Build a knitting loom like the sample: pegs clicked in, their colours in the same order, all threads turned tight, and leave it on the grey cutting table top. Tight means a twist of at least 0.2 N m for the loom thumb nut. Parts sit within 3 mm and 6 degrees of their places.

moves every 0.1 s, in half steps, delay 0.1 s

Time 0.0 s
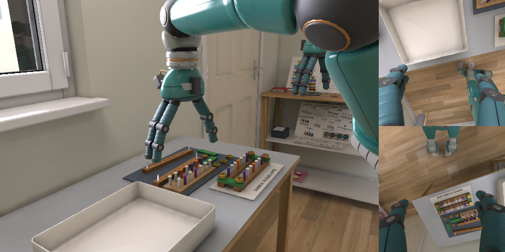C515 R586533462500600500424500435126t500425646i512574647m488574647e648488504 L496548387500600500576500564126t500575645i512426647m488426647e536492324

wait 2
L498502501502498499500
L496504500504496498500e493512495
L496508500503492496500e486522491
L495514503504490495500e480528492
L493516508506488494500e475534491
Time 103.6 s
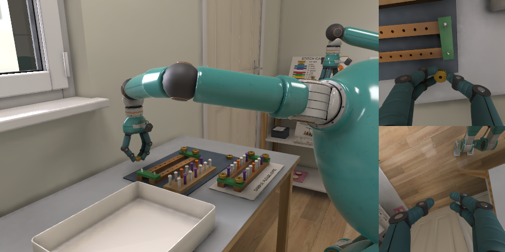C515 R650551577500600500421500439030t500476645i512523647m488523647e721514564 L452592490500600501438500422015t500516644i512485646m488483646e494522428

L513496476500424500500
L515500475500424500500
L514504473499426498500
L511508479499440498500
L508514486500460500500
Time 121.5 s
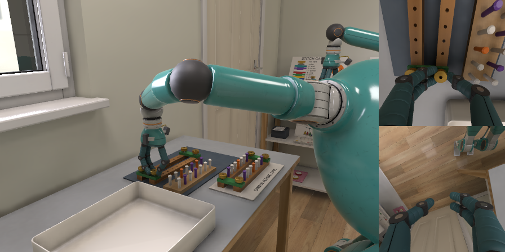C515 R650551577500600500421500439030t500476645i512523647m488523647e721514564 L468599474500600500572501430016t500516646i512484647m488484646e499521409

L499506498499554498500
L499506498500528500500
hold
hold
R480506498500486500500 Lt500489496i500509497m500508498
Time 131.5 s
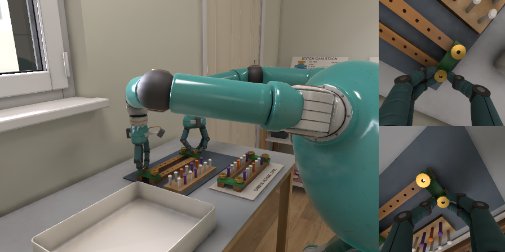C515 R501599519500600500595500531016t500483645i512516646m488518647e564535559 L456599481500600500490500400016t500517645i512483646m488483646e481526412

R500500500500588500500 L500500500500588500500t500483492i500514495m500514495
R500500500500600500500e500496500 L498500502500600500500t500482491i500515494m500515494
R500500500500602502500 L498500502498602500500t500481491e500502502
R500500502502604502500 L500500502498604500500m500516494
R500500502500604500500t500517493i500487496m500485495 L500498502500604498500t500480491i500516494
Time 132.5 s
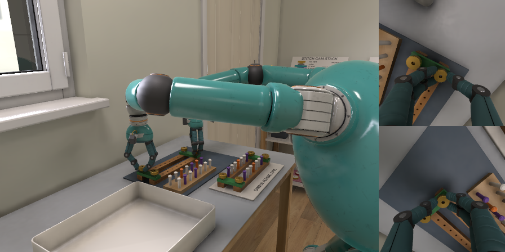C515 R501599519500600500505500400016t500484645i512516646m488517646e565534560 L456599481500600500407500536015t500516645i512483646m488484646e481529412

R500500500500604500500 L500500502500604500500
R500500500502602500500e500492498 L502500500500604498500
R502500500502604500500 L502500500500604498500
R502500500500606502500 L500500502500604500500
R502500500500604502500e500494500 L500500502500604500500
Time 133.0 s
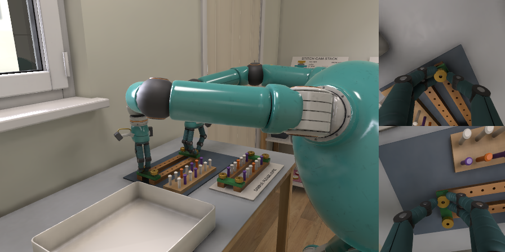C515 R502599519500600500419500442016t500484645i512516646m488517646e565533559 L456599482500600500479500598015t500516645i512483646m488484646e481531412

R500500500500602500500 L502498500500604500500
R500500498500602500500 L502500500500604500500
R500500498500604500500e497492496 L502500500500604498500
R500500498500604500500 L502498500500604498500e500498500
R500500498500604502500 L502500500500604500500
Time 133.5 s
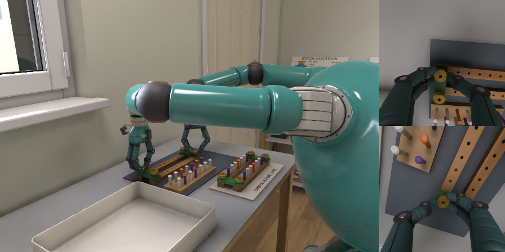C515 R501599518500600500406500535016t500484645i512516646m488517646e564531559 L457599482500600500570500572015t500516645i512483646m488484646e480532412

R500500498500604502500 L500498500500604500500
R500500500500606500500 L500500498500604498500
R498500500500604500500e497494496 L502500498500604498500
R498500498500604500500 L502500498500604500500
R500500498500604500500e497490496 L500500500500602500500t500481491m500515494e500500502
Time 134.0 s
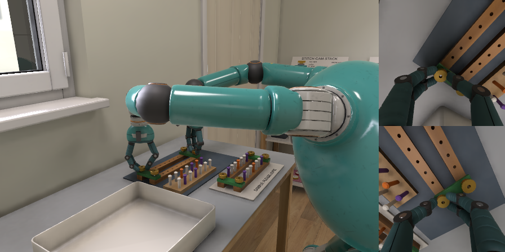C515 R501599518500600500478500598016t500484645i512516646m488517646e564530558 L457599481500600500598500481015t500516645i512483646m488484646e480533411

R498500500500604500500 L500500500498604498500
R498500500500598502500 L500500500500600498500
R500500500500576500500 L500500500500578500500
R500500500500552500500e500492498 L500498500500552500500
R500500500500526500500 L500500500500526500500
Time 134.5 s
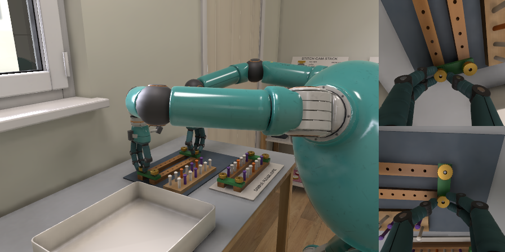C515 R501599518500600500558500581016t500484645i512516646m488517646e564528558 L457599481500600500551500414015t500516645i512484646m488484646e480533411

R500500500500508500500t500517492i500487495m500485494
hold
hold
Rt500509497i500493498m500492498 L500498500t500490496i500508497m500508497
Rt500500501i500499500m500500501 Lt500499500i500501500m500501500
Rt500499500i500501500m500501500 L500498500500498500500t500501500i500499500m500499500
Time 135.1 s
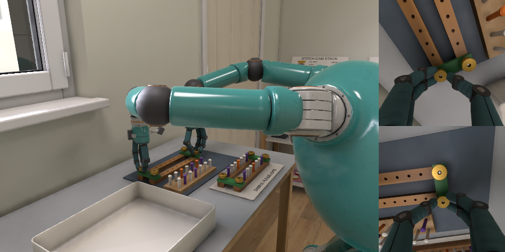C515 R501599518500600500564500577017t500483645i512516646m488518647e564528558 L457599481500600500544500410016t500517645i512483646m488484646e480533411

R500500500500490500500t500498500i500503500m500502500 L498498500500490500500t500502500i500497500m500497500
R500500500500454500500t500497499i500504499m500504499 L500498500500454500500t500503500i500496500m500497500
R500498498500414500500t500495499i500505499m500505499 L500498500500416500500m500497500
R502498500500398500500t500496500i500504500e500504502 L500498500500398500500t500502500i500497500e500490502
R502500500500394500500m500501500 L502500502500394500500t500502500m500498500
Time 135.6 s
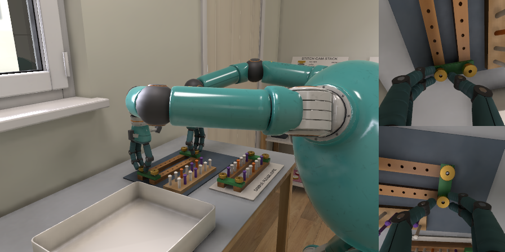C515 R501599518500600500525500597027t500478645i512521646m488522646e564529558 L457599481500600500579500438025t500521645i512479646m488480647e480533411

R502498502500394498500 L502498502500394502500t500502500m500498500
R500498502500394498500t500499500e500504500 L500498502500394502500t500502500
R500500500500394500500 L498500500500394502500
R502500500500392500500 L500500500500392500500t500501500
R502502502500392498500e500506502 L500502500500392500500
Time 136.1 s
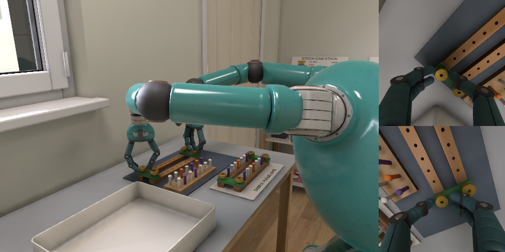C515 R501599518500600500431500572029t500476645i512522646m488523646e564531559 L457598482500600500594500534029t500523645i512477646m488477647e481532412

R500500502500394498500 L498500502500394502500
R500498500500392500500 L498500500500394502500e500492502
R500500500498392500500 L498500500500394502500
R500500502500394498500e500502500 L500500500502394502500
R498500502500394498500 L500500500502394500500
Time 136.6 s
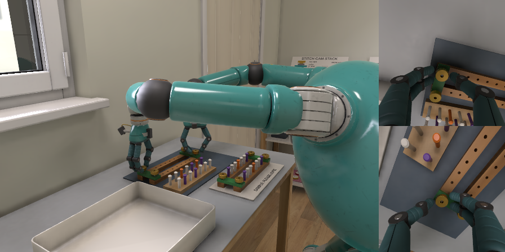C515 R502599518500600500402500479030t500476645i512522646m488523646e564532559 L457599482500600500521500598029t500524645i512477646m488477647e481530412

R498500500500392500500 L498500500500394500500
R500502502500392500500e500504502 L498502500500394500500
R498500502500392500500 L498498500500392502500e501488504
R498500500500392498500 L500498498500392502500
R500500500500394498500 L500498498500394502500
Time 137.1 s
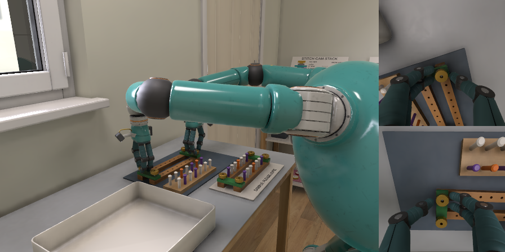C515 R501599519500600500467500406030t500476645i512522646m488523646e564533559 L456598482500600500428500570029t500524645i512477646m488477647e481528412

R500502500500394500500e498500498 L500502498500394500500
R498500498500394500500 L500500500502394500500
R498500498500392500500 L500502500500394502500
R500502498500394498500 L500502498500394500500
R500502500500392498500e498502498 L500500498500392500500
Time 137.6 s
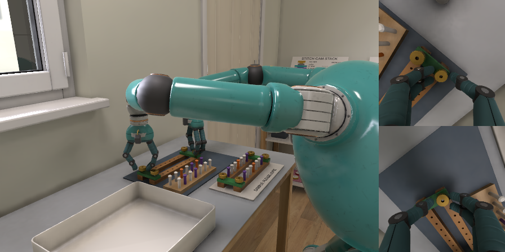C515 R501599518500600500562500422030t500476645i512522646m488523646e564535559 L456599482500600500403500476029t500524645i512477646m488477647e481528412

R498502500500392500500 L500502498500392502500e502488500
R500500498500394500500 L502502498500394502500
R500500498500392500500 L502500500500394500500
R500504498500398498500 L502502500500398500500
R500502500500420498500e500496498 L500500500500420502500
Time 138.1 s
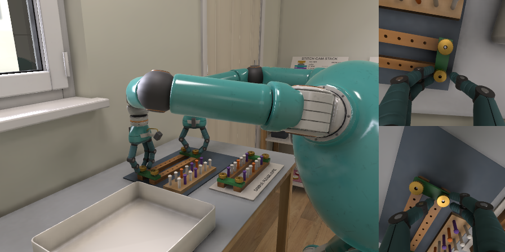C515 R501599518500600500599500512030t500476645i512522646m488523646e564536559 L457599481500600500469500405029t500524645i512477646m488477647e481526413

R500500500500446500500 L500500500500448502500
R500498500500472500500 L500500500502474500500
L500502500500490500500
R500500500500498500500 L500500500500496500500
hold
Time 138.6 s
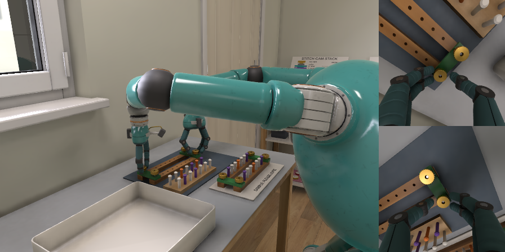C515 R501599518501600500589499545030t500476645i512522646m488523646e564535559 L457599481500600500504500400029t500524645i512477646m488477647e481525413

hold
R500498500t500504500i500496500m500496500 Lt500496500i500504500m500504500
R500498500500498500500m500495500 L498498500t500495500m500505500
R500498500t500504500i500496500 L498498500500498500500i500504500m500505500
Rt500504500i500496500m500495500 Lt500495500i500505500m500505500
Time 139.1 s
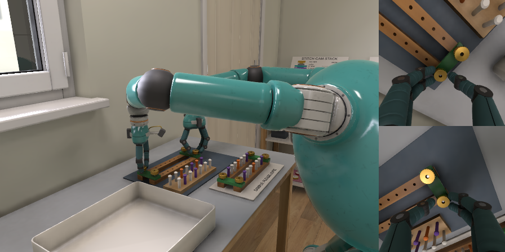C515 R501599518500600500588500547022t500480645i512519646m488519647e564535559 L456599481500600500504500400022t500519645i512480647m488481647e481525413

Rt500504500i500496500m500495500 Lt500499500i500501500m500501500
Rt500504500i500496500m500501500 L500500500t500489496i500508497m500508497
R500500500500510500500t500509496i500493497m500492497 L500500500500510500500t500479490i500516493m500516493
R500500500500526500500t500519491i500486494m500484493 L500500500500528500500t500476488i500520492m500519492
R500500500500560502500t500517492m500485494 L500500500500560500500t500478489i500518493m500517493
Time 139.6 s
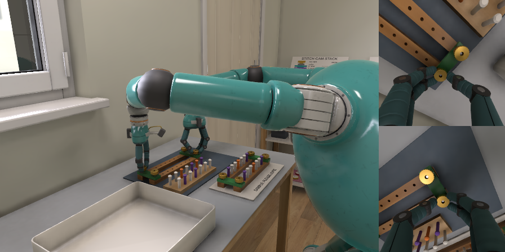C515 R501599518500600500592500538016t500483645i512516646m488517646e564535559 L456599481500600500495500400015t500516644i512482646m488485646e481526413

R500500502500590502500t500515494i500488496m500487495 L500500500500590498500t500478489i500519492m500517493
R500500502500602500500e500494500 L500500500500602498500t500480491i500517494m500515495
R498498502500606500500 L498500500500604500500t500484493i500514495m500512496
R500498500500606502500t500517493i500486495m500485495 L498500500500606500500t500481492i500516494m500514495
R502500500500606502500t500519491i500485494m500483494e500496502 L500498502498606500500t500485494i500513496m500511496e503500504
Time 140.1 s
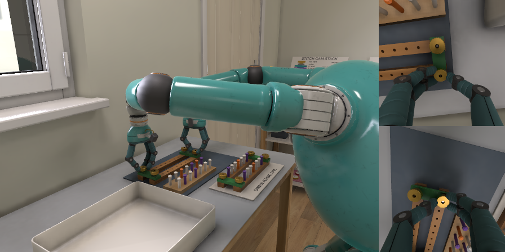C515 R501599518500600500586500448016t500483645i512516646m488517646e564535559 L456599482500600501417500444015t500516644i512482646m488485646e481528412

R500500502500606500500t500521490i500483493m500482493 L500500502498606500500t500483493i500515495m500513495
R500500502500608500500 L500500502500608498500t500481491i500517494m500514494
R502500500500606500500m500483493e500494500 L500500500500606498500t500479490i500518493m500515494
R502500500500606502500t500520491i500484494 L500500500500606500500t500480490i500517493
R500500500500606502500 L500500500500606500500
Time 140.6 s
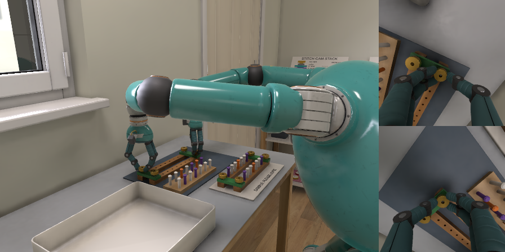C515 R501599519500600500502500400015t500483645i512516646m488516646e565534559 L456599482500600500409500541015t500516645i512483646m488485646e481529412

R500500500500606500500e497494496 L500500502500606500500
R502500500500606500500 L500500502500606500500
R502500500500606500500 L500500502500604500500
R500500500500606500500i500485494m500484494 L502500500498604500500
R500500500502604500500e498492498 L502500500500606498500e502500500
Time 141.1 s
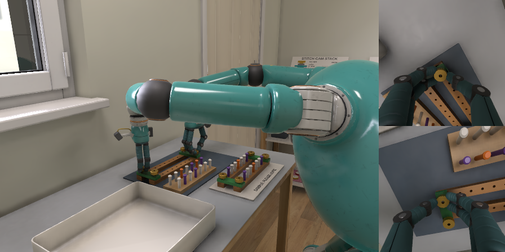C515 R501599519500600500417500445015t500483645i512516646m488516646e565533559 L456599482500600500485500599015t500516644i512483646m488485646e481531412

R500500498502606500500 L502500500500606498500
R500500498500606502500 L502500500500604500500
R500500500500606502500e500494500 L502500500500606500500
R500500500500606500500 L502500500500606498500
R500500498500606500500 L500500500500606498500
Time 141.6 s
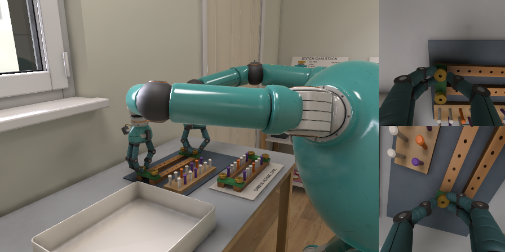C515 R501599518500600500409500541015t500483645i512516646m488516646e564532559 L457599482500600500575500566015t500516644i512482646m488485646e480532412

R500500498500606500500e500490498 L500500500500606500500e500498500
R500500500500606502500 L500500500500606500500
R498500500500606502500 L502500498500606498500
R498500500500606500500 L500500498500606498500
R498500500500606500500e497488495 L500500498500606500500
